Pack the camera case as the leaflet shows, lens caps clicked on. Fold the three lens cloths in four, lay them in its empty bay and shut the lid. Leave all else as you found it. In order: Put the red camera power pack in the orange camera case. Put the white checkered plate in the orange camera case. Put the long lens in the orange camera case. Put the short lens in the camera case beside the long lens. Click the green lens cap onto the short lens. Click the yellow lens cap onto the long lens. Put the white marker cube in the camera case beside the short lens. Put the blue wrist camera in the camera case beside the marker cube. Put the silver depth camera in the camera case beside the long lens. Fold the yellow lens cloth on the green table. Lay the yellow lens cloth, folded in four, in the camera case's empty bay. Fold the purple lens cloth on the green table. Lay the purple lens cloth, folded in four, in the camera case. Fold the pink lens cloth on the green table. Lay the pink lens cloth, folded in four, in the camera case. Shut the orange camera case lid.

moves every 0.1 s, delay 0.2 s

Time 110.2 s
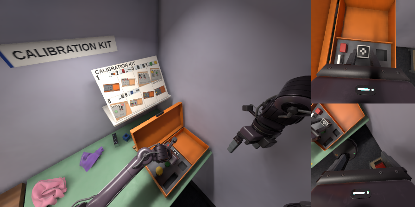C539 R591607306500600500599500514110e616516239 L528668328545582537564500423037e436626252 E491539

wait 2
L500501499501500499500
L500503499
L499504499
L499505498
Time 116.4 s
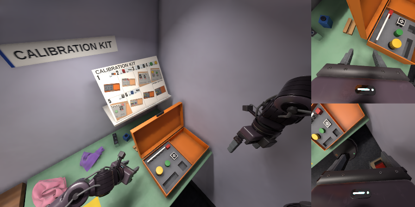C539 R591607306500600500599500515110e617516240 L465660311530578555588500453060e387607217 E491539

L469505528500502500500
L468505527500502500500
L469505527500503500500
L471505529
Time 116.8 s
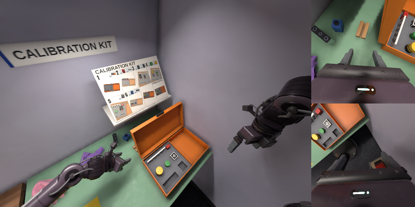C539 R591607306500600500599500514110e617516239 L451663324531578554587500450060e385605222 E491539

L480505534499501501500
L490504540
L495504542498500501500
L495504542498500502500
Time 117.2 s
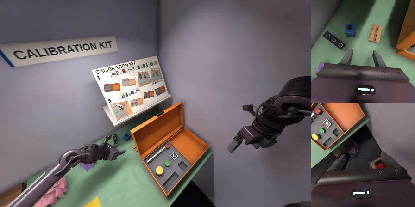C539 R591607306500600500599500514110e617516239 L441665339532578553585500448060e386606231 E491539

L495504542498500502500
L496505539498500501500
L499507527499500501500
L502511514
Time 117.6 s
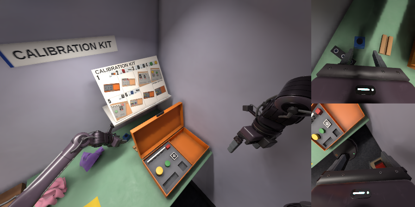C539 R591607306500600500599500514110e617516239 L439668357531581550585500448060e394609248 E491539

L504512507
L504512506
L505513507
L504512507
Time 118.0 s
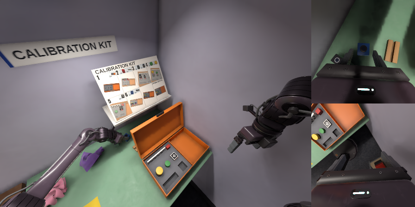C539 R591607306500600500599500514110e617516239 L440673364531581549585500447060e399609256 E491539

L503507504
hold
hold
hold
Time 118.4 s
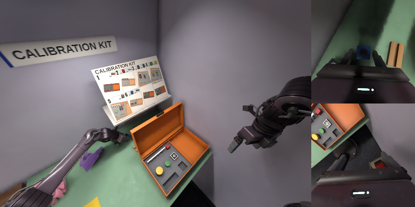C539 R591607306500600500599500514110e617516238 L442677367530581550585500448060e403610259 E491539

L499499498500500500460
L499499499500500500460
L499499499500500500460
L500499499
hold
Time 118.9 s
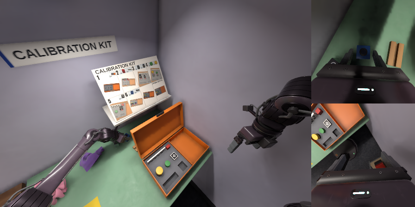C539 R591607306500600500599500514110e617516239 L442677367530581550585500448060e403610259 E491539

L500500499500500500460
L500500499500500500490
L499500499500500500490
L499500499500500500490
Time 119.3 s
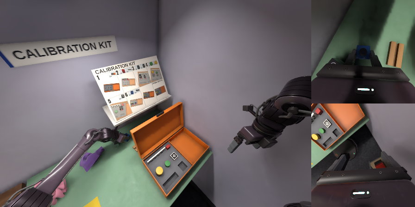C539 R591607306500600500599500514110e617516239 L442677367530581550585500448041e403610259 E491539

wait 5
L500489491
L502479483
L502477477502500499500e484498481
L503481473503500497500e483498476
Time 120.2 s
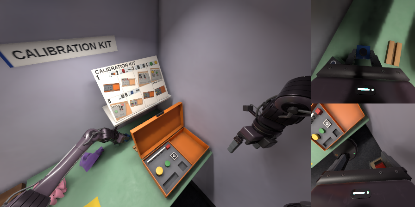C539 R591607306500600500599500514110e617516238 L442674364530582549585500448041e402610258 E491539

L503483472503500497500
L503485472503500498500
L502489471502499499500
L502492470501498499500
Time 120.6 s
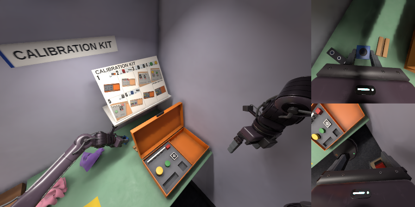C539 R591607306500600500599500515110e617516239 L443666353532579553585500448041e394609247 E491539

L503493468500498499500
L503494467500498500500
L503494467500498500500
L503494468500498500500
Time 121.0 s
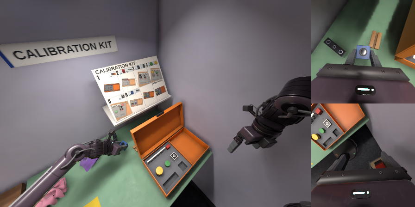C539 R591607306500600500599500514110e617516239 L445663340531578554587500450041e389608235 E491539

L503494468500497500500
L504495468
L512496471
L521497476
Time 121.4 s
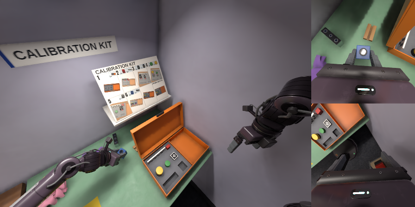C539 R591607306500600500599500514110e617516239 L446660326529578555589500454041e384603225 E491539

L526498478
L527497478
L526497477
L525497477
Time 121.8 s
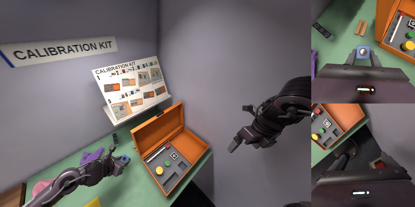C539 R591607306500600500599500514110e617516239 L455659316529578555589500454041e383602219 E491539

L525498477500499500500
L527498478500500500500
L532497485500503500500
L537498492500505500500e518520511
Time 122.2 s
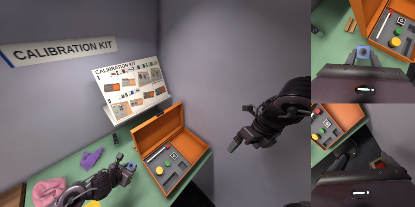C539 R591607306500600500599500514110e617516240 L467658306528578555589500455041e386605215 E491539

L539498495499507500500
L539498496499507500500
L539497495500506500500
L539497494500507500500
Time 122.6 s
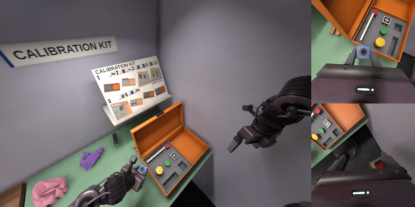C539 R591607306500600500599500515110e617516240 L483657303532579552585500447041e393612218 E491539

L538498494500507500500
L538497495500506500500
L538497496500506500500
L538498497500507500500
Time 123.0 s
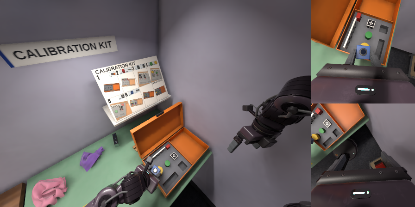C539 R591607306500600500599500514110e617516239 L500657301537579549579500439041e403620225 E491539

L534499502499506500500
L531500509499506500500
L528500513499505500500
L528501513500505501500
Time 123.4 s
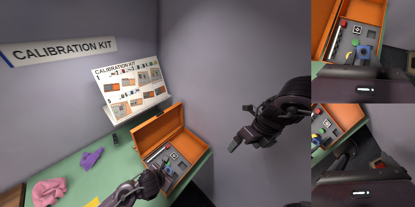C539 R591607306500600500599500514110e617516239 L516656302541580544574500432041e415626232 E491539

L528501513500505501500
L528500513499505500500
L528500513499505500500
L527502513500505500500
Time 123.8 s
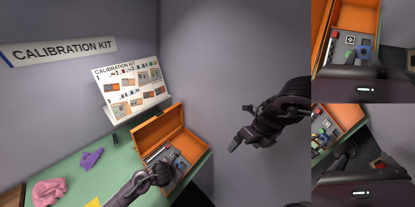C539 R591607306500600500599500514110e616516239 L529657308543581540568500427041e429629237 E491539

L520509512
L512515511
L504511506
L500504501500500500500
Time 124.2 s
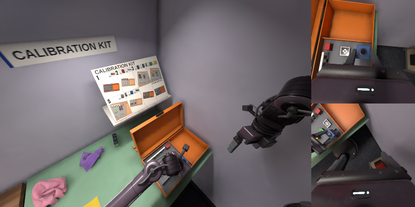C539 R590607306500600500599500514110e616516239 L539660314545581537564500423041e440628244 E491539

hold
hold
hold
hold
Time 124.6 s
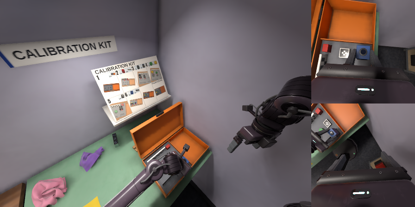C539 R590607306500600500599500515110e616516239 L540663315545581537564500423041e441628245 E491539

L499504498
L499508497
L498510497
L498509498e496498505
L499506499
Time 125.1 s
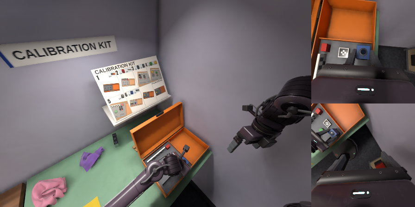C539 R590607306500600500599500514110e616516239 L540665314545581537564500423041e440628245 E491539

L499502499
hold
hold
hold
